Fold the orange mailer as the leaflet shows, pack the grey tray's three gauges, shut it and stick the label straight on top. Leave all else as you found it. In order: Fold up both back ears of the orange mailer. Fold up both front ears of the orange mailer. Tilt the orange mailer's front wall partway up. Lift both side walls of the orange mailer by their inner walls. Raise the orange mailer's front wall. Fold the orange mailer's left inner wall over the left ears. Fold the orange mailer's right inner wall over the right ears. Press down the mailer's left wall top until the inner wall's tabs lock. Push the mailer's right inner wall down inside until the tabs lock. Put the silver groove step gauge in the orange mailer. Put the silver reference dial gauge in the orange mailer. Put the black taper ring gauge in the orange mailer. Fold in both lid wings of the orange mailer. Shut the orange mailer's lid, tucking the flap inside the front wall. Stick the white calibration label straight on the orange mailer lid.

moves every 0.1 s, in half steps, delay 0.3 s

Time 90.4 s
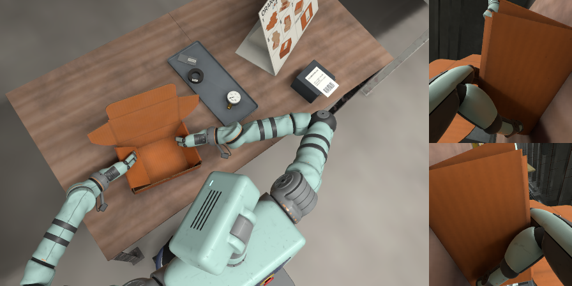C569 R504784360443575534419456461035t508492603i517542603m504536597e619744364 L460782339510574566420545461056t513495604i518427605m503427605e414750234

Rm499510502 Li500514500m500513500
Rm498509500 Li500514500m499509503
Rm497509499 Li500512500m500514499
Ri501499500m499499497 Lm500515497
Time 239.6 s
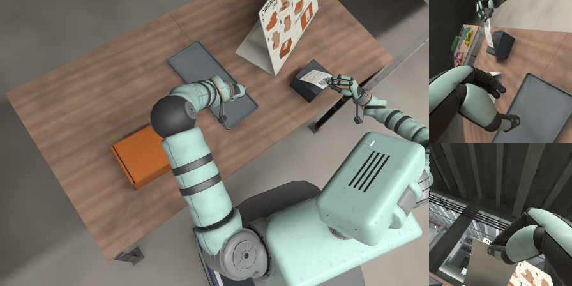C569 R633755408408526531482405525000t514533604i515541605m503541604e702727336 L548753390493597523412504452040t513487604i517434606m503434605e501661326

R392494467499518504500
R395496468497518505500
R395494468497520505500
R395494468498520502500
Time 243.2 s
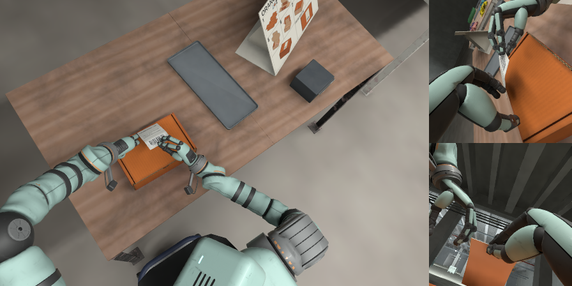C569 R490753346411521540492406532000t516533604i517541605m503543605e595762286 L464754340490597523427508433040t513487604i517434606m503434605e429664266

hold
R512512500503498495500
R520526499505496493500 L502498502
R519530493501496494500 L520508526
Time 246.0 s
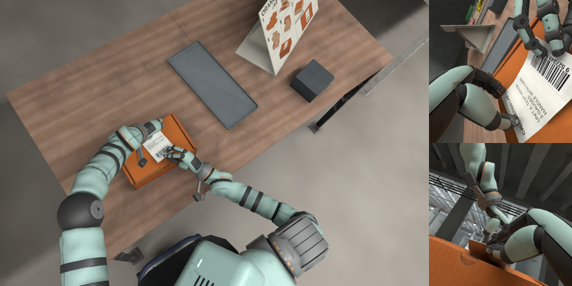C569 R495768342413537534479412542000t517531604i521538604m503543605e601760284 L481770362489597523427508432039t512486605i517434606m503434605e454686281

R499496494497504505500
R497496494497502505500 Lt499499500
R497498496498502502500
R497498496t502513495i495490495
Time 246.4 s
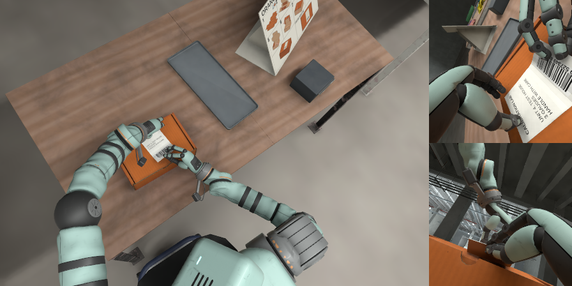C569 R495769342413536535481412543000t517531604i521539604m503543605e600761283 L481769362490597523427508432041t514488605i517434606m503434605e453685280

Rt502512496i495491496
hold
Ri499491496
Ri501493497 L500496498
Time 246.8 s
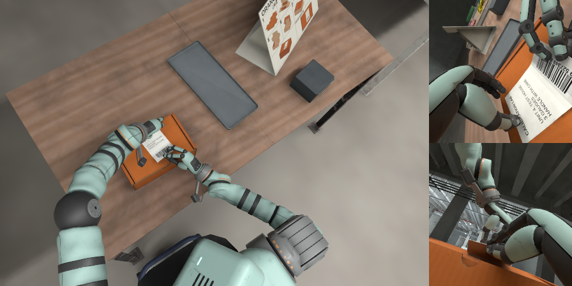C569 R495768342413535535483412545000t517531604i520539605m503543605e599762281 L481769362490597523427508433040t513487605i517434606m503434605e453685280

hold
R501496496
hold
hold
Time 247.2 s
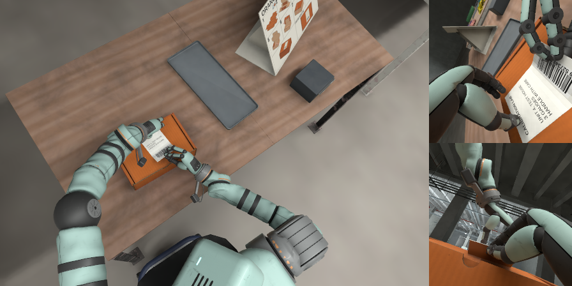C569 R495768342413535535483412545000t516531604i515539604m503543605e599762281 L481769362490597523427508433040t513487605i517434606m503434605e453685280

Rt502509497i500494498m500499500 L476496475
Rt501503499i500498499m500499500 L453494454
Rt500499500i500501500m500501500 L444492445
R498496498i500501500 L446494445
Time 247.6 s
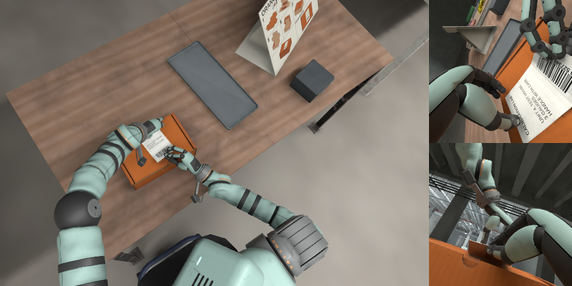C569 R495768342413535535483412545000t516531604i516539604m503543605e600762281 L481769362490597523427508433040t513487605i517434606m503434605e453685280

R496496503498496498500t500498500i500502501m500502500 L455498454
R493494509495492495500t501497500m500503500 L467504464
R491492511495490495500t500493500i499507501m500508500 L479512477
R491492511497490494500t498491500i500512501m500508500 L488518486
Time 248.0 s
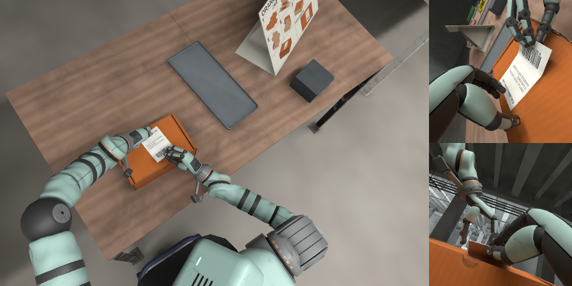C569 R495768342413535535483412545000t515530604i516541605m503544606e600762281 L471768352490597524427509433040t513487605i517434606m503434605e439679275

R493494507t496490501i501509500 L495512493
Rt495491501
Rt494492501
Lt501502500
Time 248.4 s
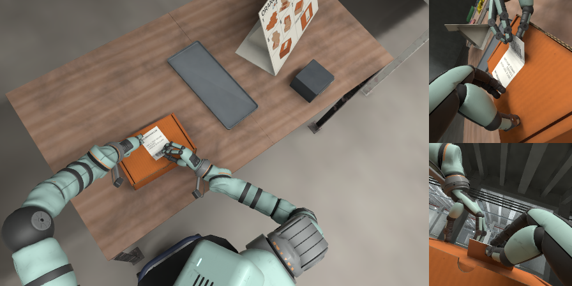C569 R493767344412539528477415546008t517528604i516546607m503550605e601759288 L465770346490597523427509433040t513487605i517434606m503434605e432681272

Rt496497501i501495500m500496500 L496502499
R496500501498500500500t498500500i501493499m500494499 L489498495496500503500t502502500
R496498501t499502500i501493500m500494500 L483494492495498505500t502503500
R500494498498500498500i500493500m500494500 L483498492497498505500
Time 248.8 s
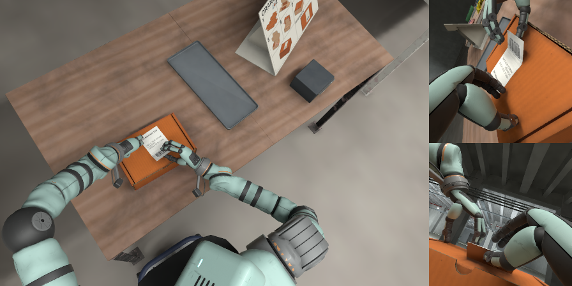C569 R493767344412540527476415546019t514521604i517552606m503553606e601759289 L465771346490597523427508433039t512486605i517434606m503434605e432681272

Rm500495500 L485502492t500501500
R501494494t500502500i500497499m500499500 L493502491
R499494496498500500500t500507499i499496498m501499499 L497502494t499501500
Rt501514496i499493496m501498498
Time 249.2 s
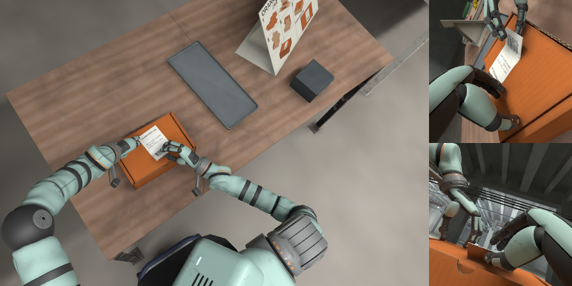C569 R493767344413541527475416548012t513521605i518545606m503547606e601759288 L462771345487597520427504432041t513487604i517434606m503434605e433678272

R500496498498500498500t502520494i499490495m501495497 Lt500503501
Rt501516494
R500496498t501515494i499490496m500495498 Lt499504501
R498490500495500497500i498488495m500495498
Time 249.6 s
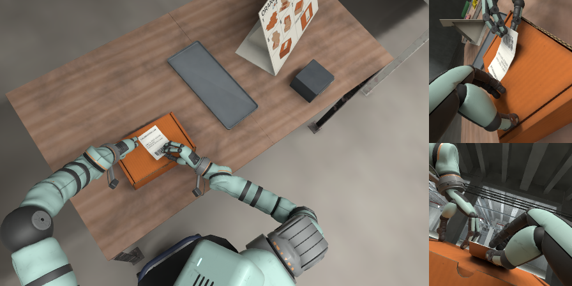C569 R493767344413541526475416549002t514527604i517539604m504544605e601759288 L461771344486597520427504432038t513485604i517434606m503434605e432678272

R496484503491498493500t501514495m500495498 Lt499505500
R497482505489498493500t501515495i498488494m500495498 Lt499505500
R497482505489498493500t501516494i499488494
R495482505489498491500 Lt499506500
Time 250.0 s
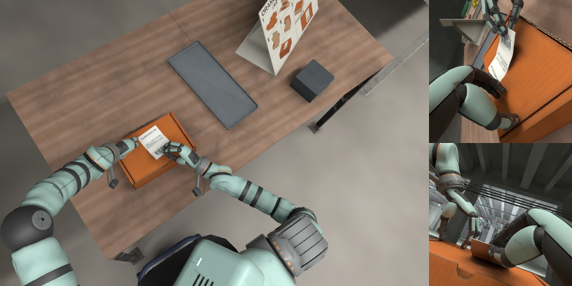C569 R493766344413543525474418551000t514531603i517539604m504542604e600760287 L461771345486597520427504432038t513485605i517434606m503434605e433678272

R497484505489498493500t502517493m500495498
R498490502494500497500i499487493 Lt500504500
Lt501499500
R502496498
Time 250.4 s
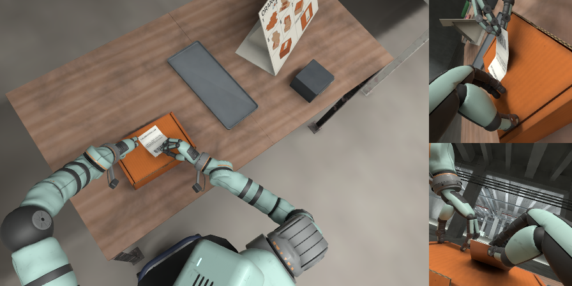C569 R492763345416550519468424557000t513531603i517538604m504541604e598761286 L461771344486597520427504432040t512487604i517434606m503434605e433678272

Lt501499500
R502494500 Lt500499500i501501499
R500488502500500498500 Lt500499500
R499482504497500496500 Lt500499500
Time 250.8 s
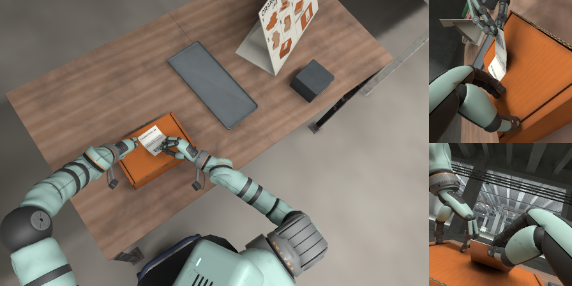C569 R492762346416552518467426559000t513531603i517538604m504540604e597762285 L461771344487597520427504432042t512489604i517434606m503434605e432678271

R497480505495500497500 Lt500499500
R499480504 Lt500499500
R499478506498498498500
R499476504498498498500 Li499502501
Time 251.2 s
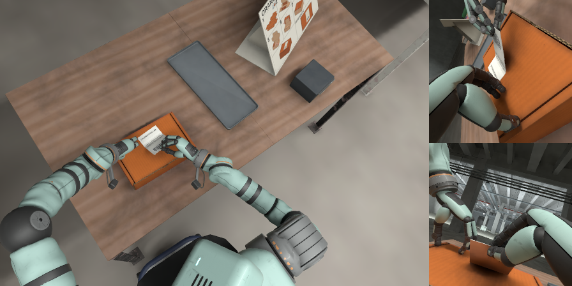C569 R491761346417553517466427560000t513530603i517538604m504540604e596762285 L461771345487597520427504432042t513488604i518433605m503434605e432679271

R497476505498500498500
R495480505
R495480505
R495480505
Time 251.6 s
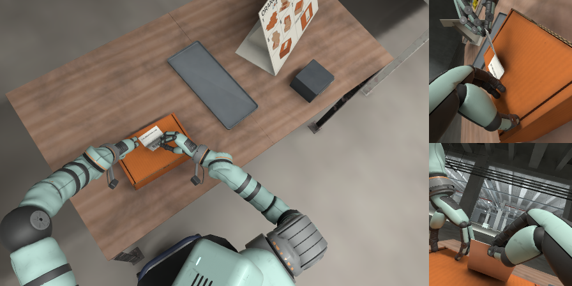C569 R490757348418555515465429561000t513531603i517538604m504540604e593763286 L461771345487597520427504432040t513486604i518434605m503434605e432678271

R496482503502500502500
R498482500505502505500
R499482496509504507500 Li499502500
R501482492514504510500
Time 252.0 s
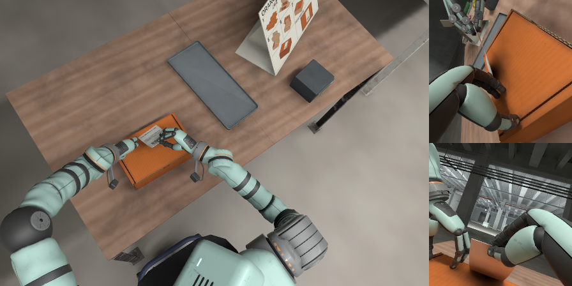C569 R489753349418555515464430562000t513531603i517538604m504540604e591763287 L461771344487597520427504432040t513487604i518434606m503434605e432679271

R503486492520506513500
R505492491522508515500
R505498489525508517500
R503500492525508517500 Li500502499
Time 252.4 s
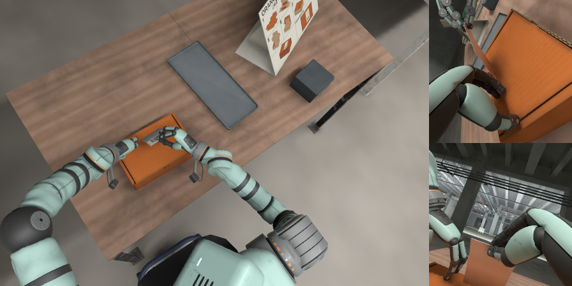C569 R489750349416550521469424558000t513531603i517538604m504540604e591764285 L461771344487597520427504432040t513487604i517434606m503434605e432679271

R501500494516506512500
hold
Li501501500
hold
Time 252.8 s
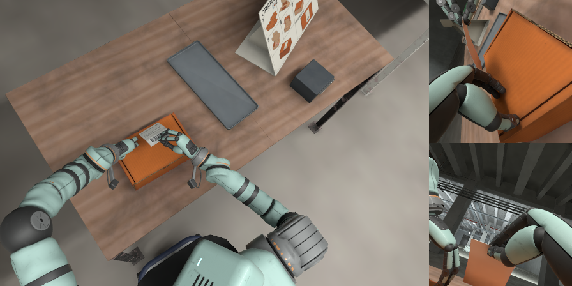C569 R490749348412534534482412544000t513531603i517538604m504540604e593763284 L461771344487597520427504432040t513487604i517435605m503434605e432679271

R500498498 L500498498
R500506498 L500486500502500500500t499501500
R499514496502502498500 L501474504502500498500
R499518496502504498500 L503472508502502498500t500501500i500499500
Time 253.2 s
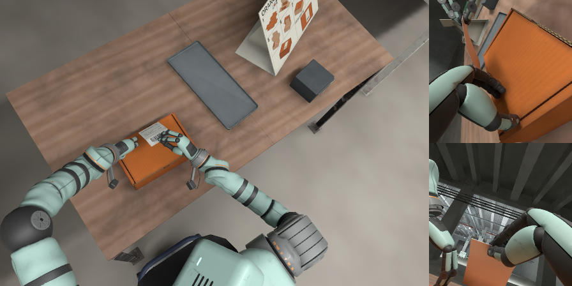C569 R490749348412532535485411542000t513531603i517538604m504540604e593763284 L461771345487597520427504432039t513486604i517435605m503434605e432679271

R501518496 L504476512504502497500
R503518494 L504478516504500497500
R503518494502502500500 L504482514502500498500
R505518491 L503488508
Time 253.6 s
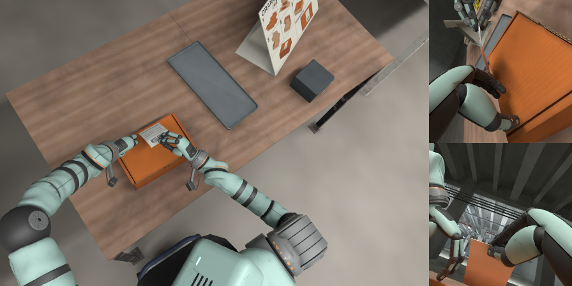C569 R490752348413532537485411542000t513531603i517538604m504540604e593763283 L461768346488597521427506432040t512487604i518436605m503434605e432676271

R506518487502500502500t502516494i499486493
R506518485
R507516489
R503508492
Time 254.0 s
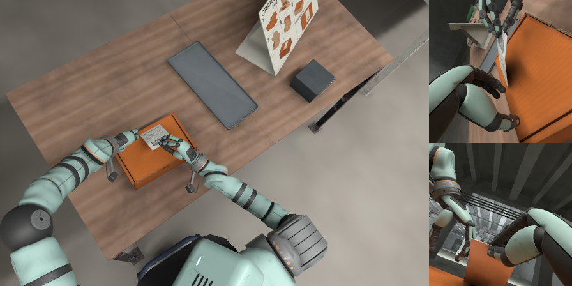C569 R491757347413532538485410542000t513531603i517538604m504540604e594763282 L462764349489597523427508432040t513487604i518435605m503434605e433676272

hold
R500498498
hold
R502498498 L502498500
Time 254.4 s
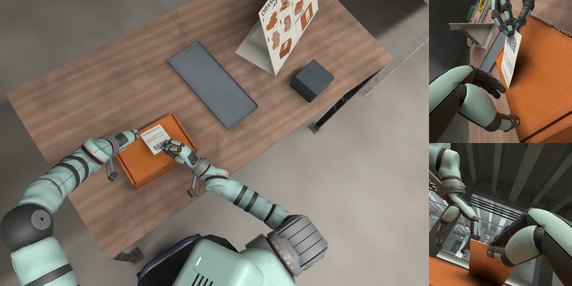C569 R492760345413531538486410541000t513530604i517537604m504540604e596763282 L462764349489597523427508432040t513487604i518435605m503434605e433676272

R505498491 L509498505
R506500487 L518498510
R506506487 L524498511
R507510489502500502500 L524498513
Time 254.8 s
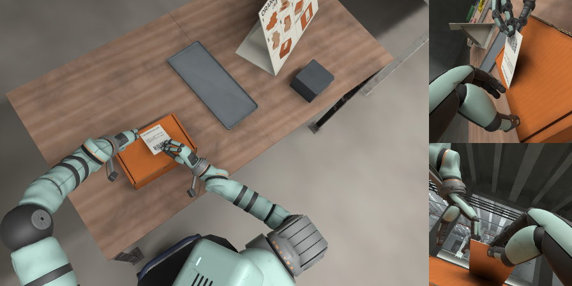C569 R492761345413531538486410541000t513530604i517537604m504540604e596763282 L462764349489597523427508432040t513487604i518435605m503434605e434676272

R505512491 L522498513
R503514494502500500500 L522498511498500502500
R501508494 L513498506
hold
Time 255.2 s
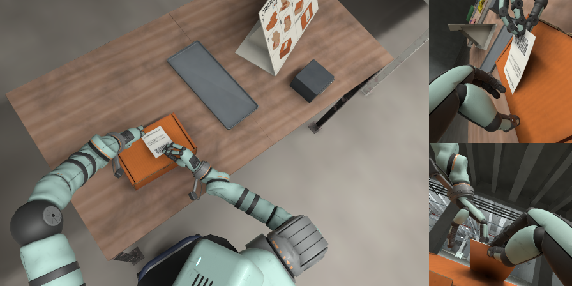C569 R494762343413530538486410541000t513530604i517537604m504540604e598763280 L467765352489597523427508432040t513487604i518435605m503434605e438677274

hold
L499496496
L504498497
L519502509
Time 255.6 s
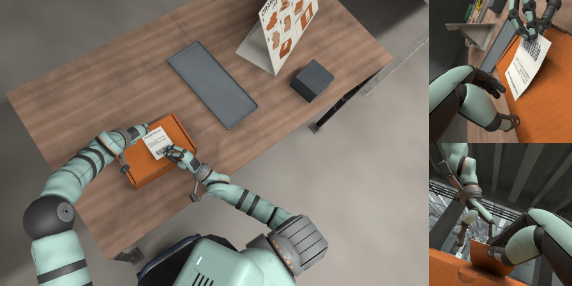C569 R494764342413530539486409540000t513530604i517537604m504540604e598762280 L470765354488597522427506432040t513487604i518435605m503434605e442677276

L536508523
R502500498m500497499 L544510528498498502500
R502504498498500498500 L544510526
R502508498495500497500 L531510518
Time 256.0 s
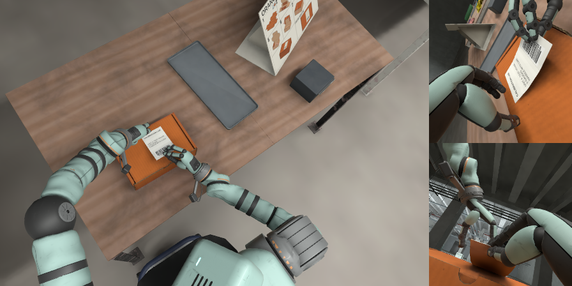C569 R494764342413530539486409540000t513530604i517537604m504540604e598762280 L472765355489597522427506432040t513487604i518435605m503434605e444678277

R501506496 L517512508
R499506496496500499500 L506514501
R499506496495498497500 L504514499
hold
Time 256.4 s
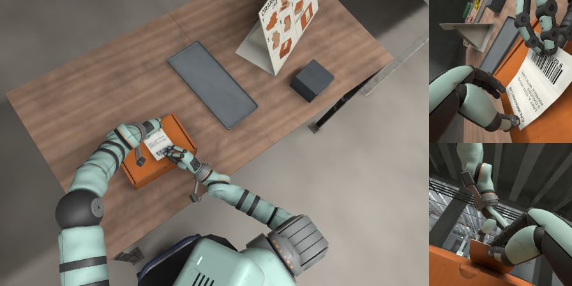C569 R495766342413532538485410541000t513530604i517537604m503540605e598762280 L480768361487597520427505432040t513487604i518435605m503434605e455683281

R500500498500500500500 Lt501499500
L500506498500500500500
Lt502498500
hold
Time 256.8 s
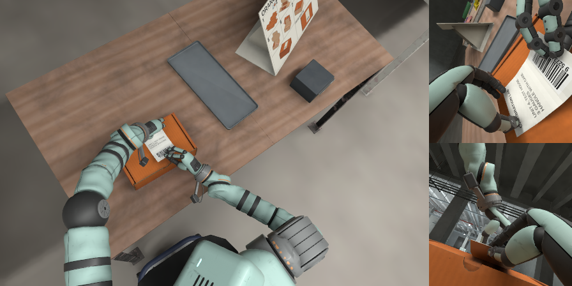C569 R495767341413534537483411543000t513530604i517537604m503540605e599762280 L482770362487597521427505432041t511488604i518435605m503434605e457686281

Lt502497501
hold
R498496500 Lt503497501
hold
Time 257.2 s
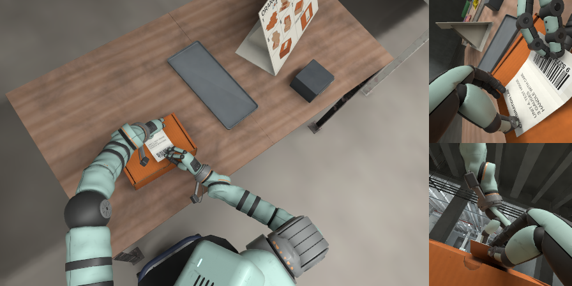C569 R495768341413534537484411543000t513530604i517537604m503540605e598762280 L482771362486597520427504431041t512488604i518435605m503434605e458685281

Lt503497500
hold
hold
Rt501509497i500493497m500498499 Lt504497500
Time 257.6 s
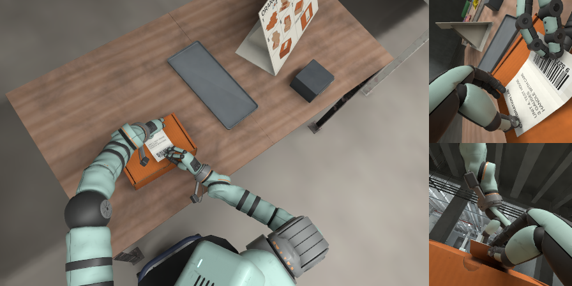C569 R495768342413534537484411543000t513530604i517537604m503540605e598762280 L482770362486597520427504431041t512488605i518435605m503434605e458685281

Rt500499500i500501500m500499500
Rm500501500 L500506498t504496500
Rt500499500i498502501m500502500
Rt500499500i500503501m500503500
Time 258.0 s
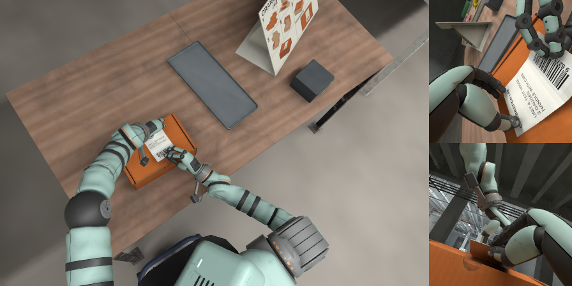C569 R495768342413534537484411543000t513529604i519537604m503540605e598762280 L481770362486597520427504431041t512488605i518435605m503434605e458685281

Rt500498500i500506502m500504500
Rt500494500i500514501m500511500
Rt500493500i500512501
Rt501493500i500512500 Lt504496499
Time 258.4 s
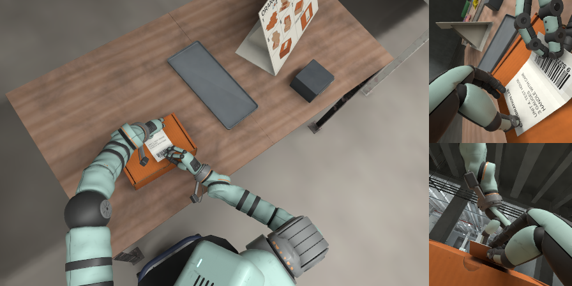C569 R495768342413534537484411543000t513527604i517538604m503542605e598762280 L481770362486597520427504431041t512488605i518435605m503434605e458685281

Rt501495500i500506500
hold
R500496498 Lt504495500
R500496498498500498500t501498501m500501501
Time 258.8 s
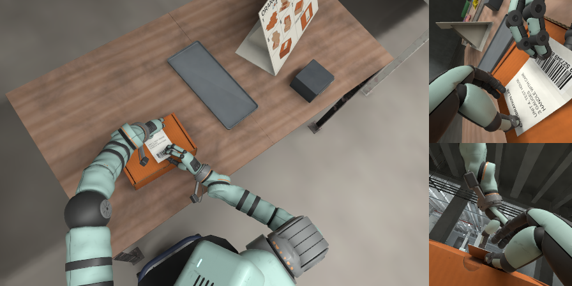C569 R495768342413534537484411543018t512520604i517551605m503552605e598762280 L481770362486597520427504431041t512488604i518435605m503434605e458685281

R500496498t501499501
R500494498
hold
R503496492498500500500t501501500
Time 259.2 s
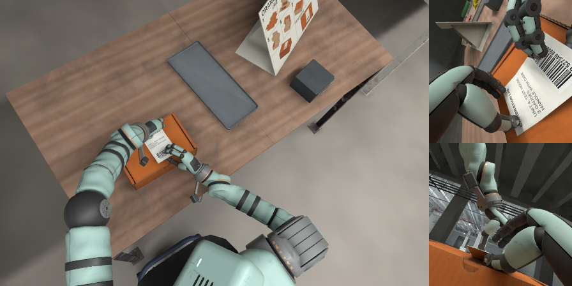C569 R495767342414535537483412544021t512519604i517552605m503553605e598762280 L481770362486597520427504431041t513488604i518435605m503434605e458685281

R511496478498498500500
R521500465498496500500t502502500
R532506451496498499500t503501500 Lt501496501
R532518453492498497500t503501500 Lt500500501
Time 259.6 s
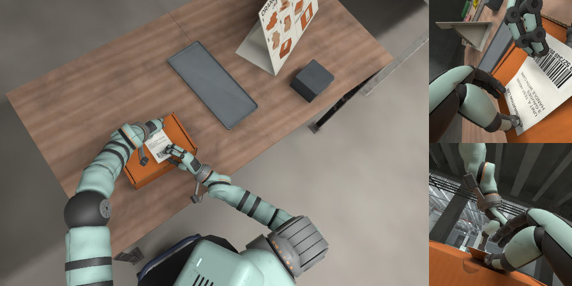C569 R495767341414535536483412545021t511520605i517552605m503553606e599762279 L481770362486597520427504431040t514487604i518435605m503434605e458685281

R520536467489498493500t500502500 Lt499501501
R506546487489498491500t499503500 Lt499502501
R498546502489498491500t499504500 Lt499503501
R495534507491498493500t499504499 L501506492t499504501
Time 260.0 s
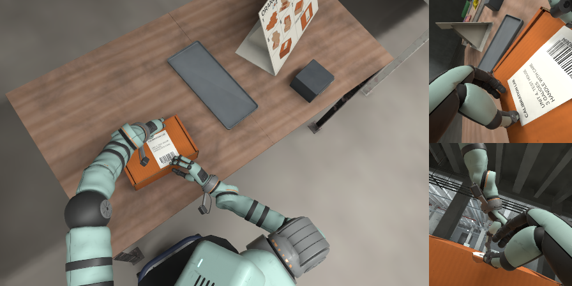C569 R501770332414538533481415549020t514521605i517552605m503553606e605760273 L482770362486597520427504431035t515482604i518435605m503434605e458685281

R496522503m501491497 L509504481t499505500
Rt500502500m499484496 L516504471t501506500
Rm499480495 L518504467t502506500
Rm499477494 L521502465
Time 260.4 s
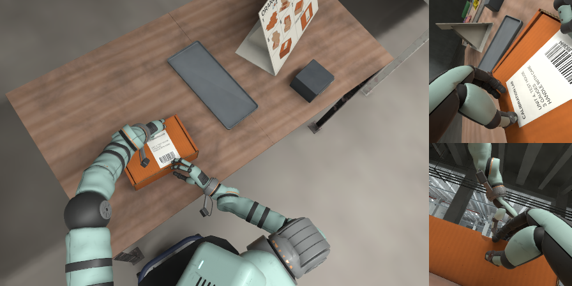C569 R502778331415543530477419553022t513525604i517552605m504567608e606760273 L482770360486597520427504432036t511483605i518435605m503434605e458685281

R494512503495500497500m499475493 L523502462t504504500
Rm499472492 L521502463
Rm499470490 L523502462t505501500
R494512501i501501500m499469489 L521502463
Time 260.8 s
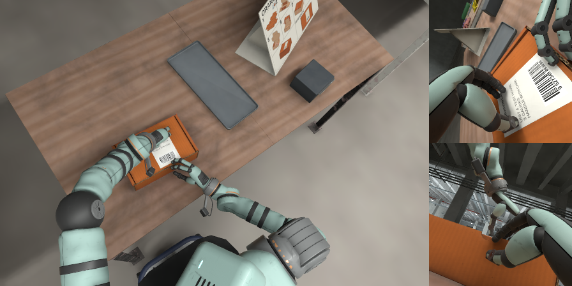C569 R502778331415543530477418553021t513526605i517552605m505567608e606760273 L487771353486597521427504432041t510488605i518435605m503434605e455681280

Rm499467487 L523502462t504499500
Rm499466486 L518502471
Ri500502501m499465484 L506502485
Rm500463483 Lt504499501
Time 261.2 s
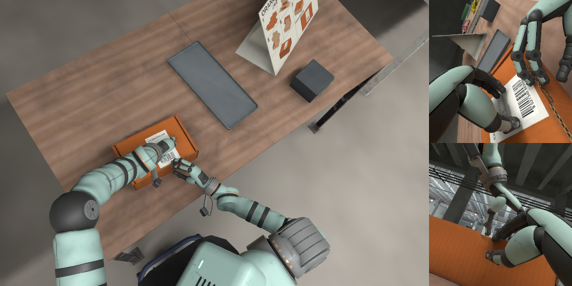C569 R502777332415543530478418553019t513526605i518551605m506565608e606760273 L492771346486597521427504432042t512489604i518435605m503434605e453677280

Lt504499501
Rm503464482
Rm502464481
hold
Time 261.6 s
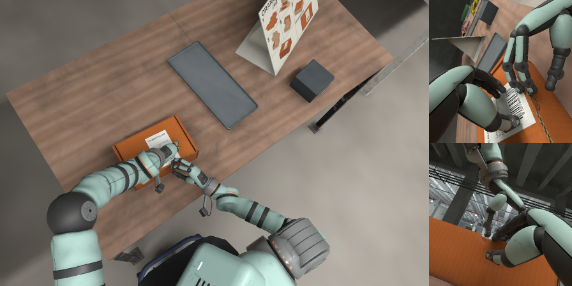C569 R501777331415542530478418552019t513526605i518552605m503563608e606760273 L494771343487597521427505432040t513487604i518435605m503434605e453676279

R501508496t500494500i500509500m502469482 L498488500502500498500t504506500i500494500m500494500
R508486485t500488500i500516500m501474484 L498460498503502495500t504514500i500488501m500489500
R524464486t500483500i499524499m501481487 L482440486505502495500t500516499i500486500m500486500
R547446502498500498500t500482500i500521500m501491492 L455440464t497510499
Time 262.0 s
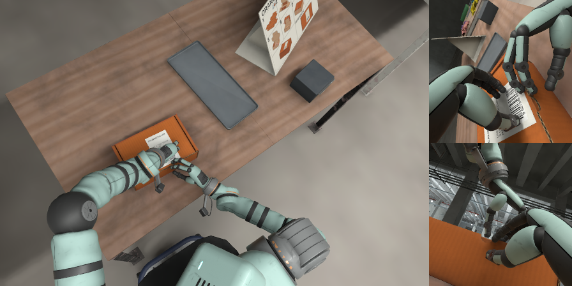C569 R501777331415542530478418552019t513526605i518552605m503562608e606760273 L494771342487597520427504432040t514487605i518435605m503434605e453676279

R561432516500500502500t500482500i500516500m499509501 L432444447502500498500
R566430523503502504500i500507500m499524508 L421448440
R565432529m500526508 L415450441
R565432531502500502500m501522505 L415452443t499500500
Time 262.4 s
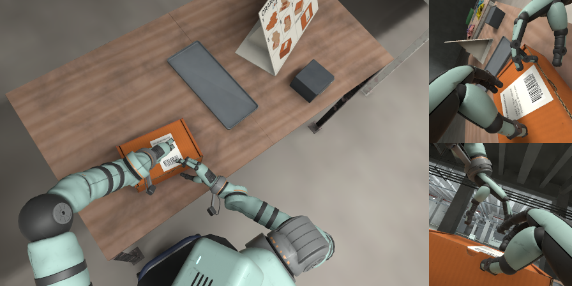C569 R509768331415545529476419554040t513508605i517576605m503545596e611757270 L487760338489597523427508432069t515502604i518421605m503420605e444668275

R550448523502500502500m501517502e547454522 L415454443
R523474509e522478511 L415452441
L435462453
R497496496 L468482474
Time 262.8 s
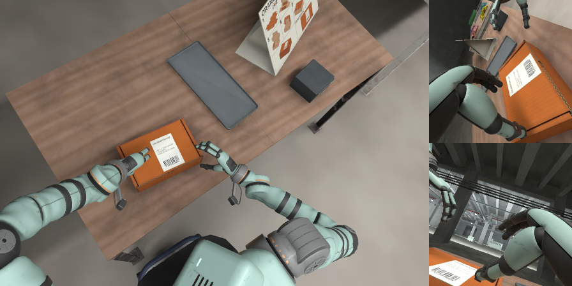C569 R523754338415543530477418553066t513498605i517580605m503573604e625747273 L470749326490597524427509432070t513502604i518420605m503420605e427658262

hold
hold
L500498500
hold
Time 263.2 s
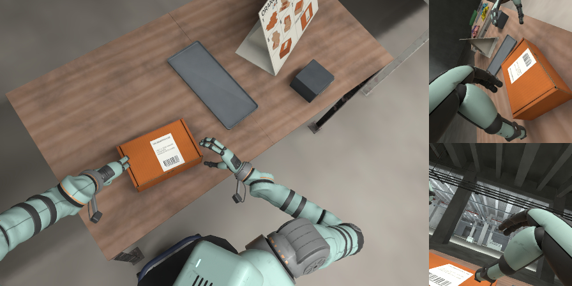C569 R524752338415543530478418553070t513498605i517580605m503580605e627744274 L459743318490597524427509432070t513502604i518420605m503419605e418652249

hold
R501498496
hold
hold
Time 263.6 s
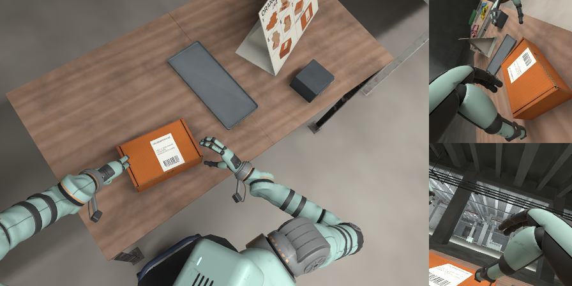C569 R525752339415543530478418553070t513498605i517580605m503580605e627744274 L459743319490597523427508432070t513502604i518420605m503419605e419652249

hold
L541516517500504500500t500493500i500507500m500506500
L579534533498506502500t500487500i500513500m500511500
L597540541498506502500t500487500i500513500m500512500
L599540541498506502500t500494500i500506500m500507500e573532575
